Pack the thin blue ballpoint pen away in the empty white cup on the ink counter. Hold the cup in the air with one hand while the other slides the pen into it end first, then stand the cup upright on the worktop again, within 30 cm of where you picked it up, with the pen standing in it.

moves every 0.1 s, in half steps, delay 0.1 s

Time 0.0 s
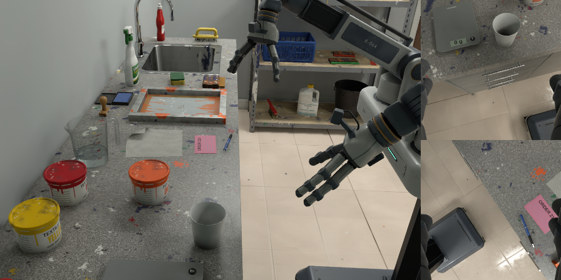C529 R535606540478590463416502555126t500425646i512574647m488574647e571562565 L553616418434573516533508594126t500575645i512426647m488426647e608580427

R502498501 L502498501
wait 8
R500500503t500501500i500499500m500499500 Lt500499500i500501500m500501500
R495506506503498500500t500509500i500491500m500491500 L494500505t500496501i500503501m500503501
R492516511504496498500t500512500i500488500m500488500 L483502510500500503500t500485505i500512504m500512504
R483528520507494497500t500511499i500489499m500489499 L468508517504500505500t500495501i500504501m500504501
R476540527510492497500t500508499i500490499m500490499 L456512523504500505500t500485503i500512503m500512503
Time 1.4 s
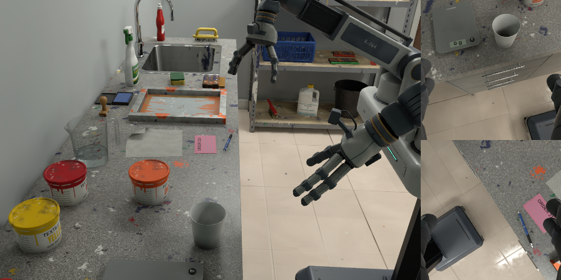C529 R534608541479591464416501554115t500433646i512565647m488565647e569563565 L552617419434573516533508594123t500570647i512430648m488430648e607580427

R471552531514490495500t500506500i500489500m500489500 L445516529505500506500t500503499i500498499m500498499
R468560534515490493500t500506500i500488500m500488500 L439520533505500506500t500490501i500508501m500508501
R468566534516488494500t500506500i500488499m500488499 L437522533506498509500t500510496i500493497m500493497
R471568533516488494500t500507500i500488494m500488494 L437522533506498509500
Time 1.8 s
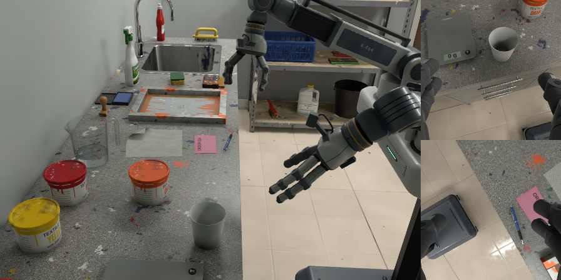C529 R528618547484594471412500548092t500443646i512552647m488552647e561570567 L541620425431569519532506594109t500562649i512436649m488436649e599585430

R473568530516488494500t500508500i500487489m500487489 L438524534506500509500
R475568528515488496500t500509500i500487486m500487486 L438528534506500509500t500504499
R477572525514488495500t500509496i500489490m500489490 L439532533506500509500
R481574523515490493500t500509492i500490495m500490495 L441534531505500506500
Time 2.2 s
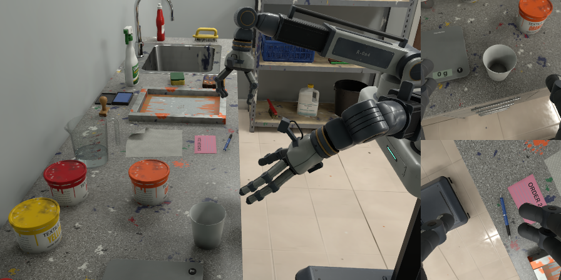C529 R522633554490598481408499540065t500452646i512534636m488534636e552580567 L527626432426564522532504595124t500571645i512430647m488430647e590591434

R483574520516490494500t500509488i500491498m500491498 L442538530505498506500
R486574517516488494500t500512487i500494499m500494499 L445542529506498509500
R488576513516488494500t500510492i500496500m500496500 L451548527506500509500
R490576510515488496500t500508496 L459552522504500508500
